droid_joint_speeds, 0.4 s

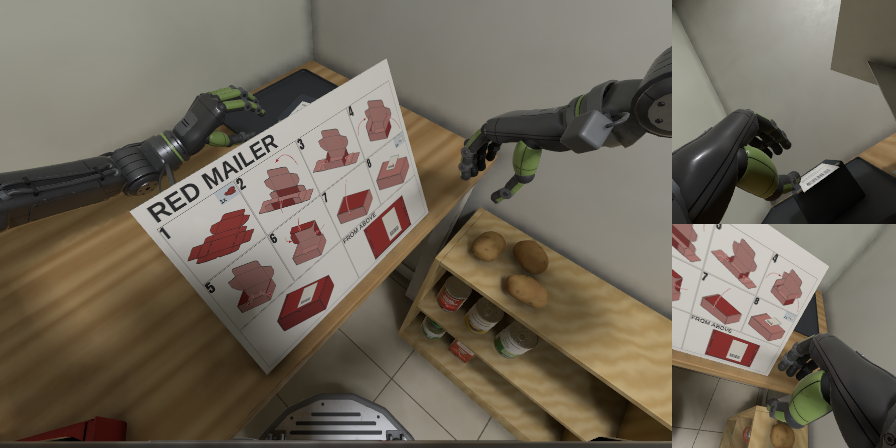R joints 96 73 -88 124 88 -59 22, 421 -216 978, -5 9 -99, 84 54 0, 39, tips 15 20 124, 21 74 125, 4 74 125, -12 75 121, -27 76 109. L joints 77 51 -106 80 56 41 27, 611 155 940, 56 -68 -46, -29 36 -89, 31, tips 15 -24 125, 21 -70 125, 4 -70 125, -12 -71 121, -28 -72 110. Torso joints 368. Base. Head 0 54. Camera 95 0 1327, 59 0 -81, 0 -100 0

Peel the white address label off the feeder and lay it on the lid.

[0.00, 0.00, 0.00, 0.00, 0.00, 0.00, 0.00, 0.60, 0.000, 0.000, 0.000, 0.000, 0.000, 0.000, 0.000, 0.000, 0.000, 0.000, 0.000, 0.000, 0.000, 0.000, 0.000, -0.24, -0.20, 0.07, -0.21, 0.03, 0.10, -0.14, 0.68, 0.000, 0.000, 0.000, 0.000, 0.000, 0.000, 0.000, 0.000, 0.000, 0.000, 0.000, 0.000, 0.000, 0.000, 0.000, 0.000, 0.000, 0.000, 0.000, 0.00, 0.00]
